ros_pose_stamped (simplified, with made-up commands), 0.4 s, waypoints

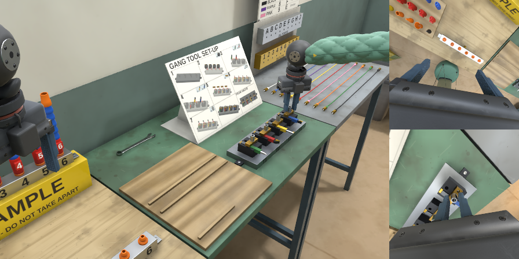R 472 -914 945, 0 0 -100, -82 -57 0, 22. L 743 6 1207, 0 0 -100, 0 -100 0, 110. Camera 350 268 1559, 33 -78 -53, -92 -40 0
right_pose: {position: {x: 0.4716, y: -0.9142, z: 0.9450}, orientation: {x: -0.885, y: 0.466, z: 0.000, w: 0.000}}
right_gripper: {position: 0.0218}
left_pose: {position: {x: 0.7434, y: 0.0059, z: 1.2072}, orientation: {x: -1.000, y: -0.001, z: 0.001, w: 0.001}}
left_gripper: {position: 0.1100}

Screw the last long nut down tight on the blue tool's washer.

right_pose: {position: {x: 0.4720, y: -0.9139, z: 0.9447}, orientation: {x: -0.999, y: 0.037, z: 0.001, w: 0.000}}
left_pose: {position: {x: 0.7434, y: 0.0056, z: 1.2072}, orientation: {x: -1.000, y: -0.001, z: 0.001, w: 0.002}}
